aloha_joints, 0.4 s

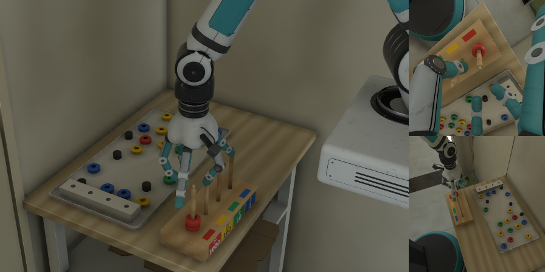R joints -26 25 127 0 28 28, 429 181 168, 0 0 -100, 100 -4 0, 51, tips 0 -34 147, 107 -35 134, 18 25 146, -21 28 146, -105 -34 136. Torso joints 765. Base. Camera -53 1099 915, 38 -76 -53, -89 -46 3
[-0.452, 0.428, 2.216, 0.009, 0.494, 0.482, 0.32, 0.000, -0.034, 0.147, 0.107, -0.035, 0.134, 0.018, 0.025, 0.146, -0.021, 0.028, 0.146, -0.105, -0.034, 0.136, 0.765, 0.000, 0.000, 0.000]

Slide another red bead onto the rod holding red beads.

[-0.224, 0.393, 2.180, -0.001, 0.566, 0.178, 0.34, 0.000, -0.035, 0.147, 0.113, -0.036, 0.130, 0.020, 0.028, 0.147, -0.020, 0.028, 0.147, -0.109, -0.035, 0.132, 0.765, 0.000, 0.000, 0.000]
